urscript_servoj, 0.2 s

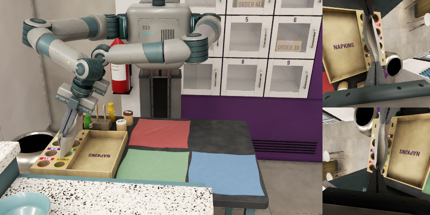R joints 99 33 -107 87 84 -100 -124, 669 -326 160, -3 -44 -90, 7 90 -44, 2. L joints 91 -9 -94 84 -89 61 89, 498 -311 157, -3 -43 -90, -6 -90 43, 2. Torso joints 716. Base. Camera 1724 41 731, -91 -2 -41, -2 100 -1
servoj([1.7272, 0.5840, -1.8720, 1.5209, 1.4585, -1.7439, -2.1560]) # right
rq_move(250) # right
servoj([1.5806, -0.1585, -1.6334, 1.4715, -1.5507, 1.0590, 1.5553]) # left
rq_move(250) # left
set_torso([0.716])
set_base([0.000, 0.000, 0.0000])

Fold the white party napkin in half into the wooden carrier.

servoj([1.7275, 0.5824, -1.8714, 1.5209, 1.4592, -1.7449, -2.1550]) # right
rq_move(255) # right
servoj([1.5807, -0.1562, -1.6337, 1.4745, -1.5514, 1.0585, 1.5563]) # left
rq_move(245) # left
set_base([0.000, 0.000, -0.0001])
